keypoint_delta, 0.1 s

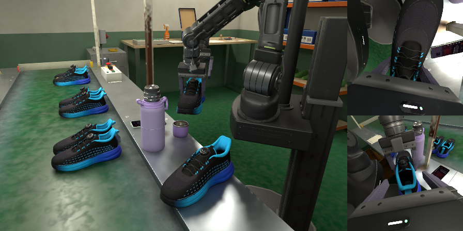R 107 269 1173, -16 64 -75, -98 0 22, 110. L 88 334 1091, 8 94 32, -98 0 22, 81. Camera 500, 0 38 93, 100 -1 0

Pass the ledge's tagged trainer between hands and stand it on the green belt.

R495523474498500499499499500 L500499500509501498491501502
